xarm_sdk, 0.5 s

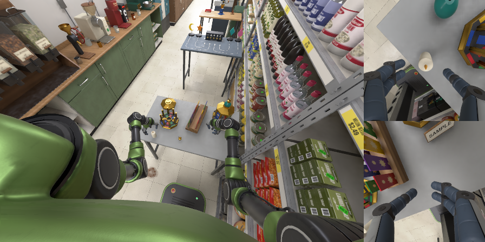R 597 -79 188, 17 7 -98, -39 -91 -13, 27, tips 0 -23 145, 12 21 147, -12 21 147. L 500 398 111, 0 0 -100, 74 -67 0, 73, tips 0 46 145, 12 -45 147, -12 -45 147. Base. Camera 101 19 1006, 52 15 -84, 27 -96 0
right.set_servo_cartesian([596.8, -79.3, 187.8, -172.5, -7.7, -24.1])
right.set_gripper_position(184)
right.move_thumb(0.0, -22.9, 145.5)
right.move_index(11.5, 21.4, 146.8)
right.move_middle(-11.5, 21.4, 146.8)
left.set_servo_cartesian([499.6, 397.9, 110.6, -179.7, -0.1, 47.6])
left.set_gripper_position(495)
left.move_thumb(0.0, 45.6, 145.4)
left.move_index(11.5, -44.9, 146.6)
left.move_middle(-11.5, -44.9, 146.6)
base.move(0.0, 0.0, 0.0)

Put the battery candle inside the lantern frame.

right.set_servo_cartesian([597.5, -78.9, 187.5, -172.4, -7.7, -24.1])
right.set_gripper_position(185)
right.move_thumb(0.0, -23.2, 145.5)
right.move_index(11.5, 21.8, 146.9)
right.move_middle(-11.5, 21.8, 146.9)
left.set_servo_cartesian([498.4, 392.3, 107.7, -179.8, 0.0, 47.6])
left.set_gripper_position(499)
left.move_thumb(0.0, 45.8, 145.4)
left.move_index(11.5, -45.3, 146.6)
left.move_middle(-11.5, -45.3, 146.6)
